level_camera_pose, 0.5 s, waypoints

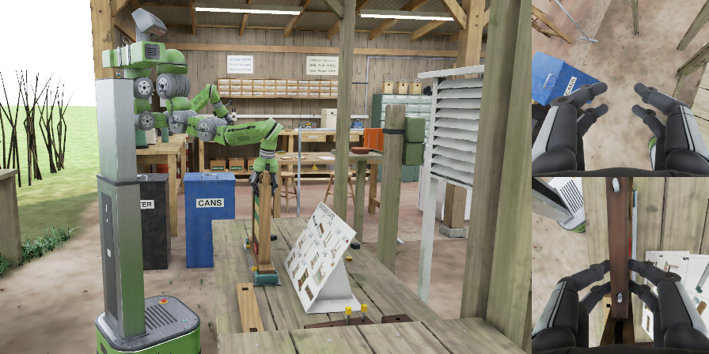R -10 354 1624, -11 97 19, 99 8 15, 18, tips 18 -18 146, 18 16 146, -18 17 146, -18 -17 146. L -229 156 2643, 37 82 44, 48 23 -85, 37, tips 18 27 147, 18 -26 146, -18 -26 146, -18 26 146. Base. Camera 1364, 0 18 98, 100 -1 0
R497588656489597519599508515018t500500500i500500500m500500500r500500500 L443539911537582544548523415037t500500500i500500500m500500500r500500500 B500500500

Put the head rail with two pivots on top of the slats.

R498591656489597520599508515003t500509497i500484494m500483493r500515495 Lt500499500i500501500m500501500
